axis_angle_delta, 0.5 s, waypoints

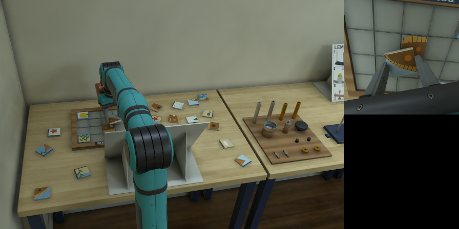R 714 180 62, 0 0 -100, -48 88 0, 50. Base. Camera -489 56 1010, 79 -9 -61, -6 -100 7

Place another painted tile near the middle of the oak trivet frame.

position: 3.8 -2.6 -2.1; rotation: -0.02 -0.01 -1.00 18.7; gripper: 4.0
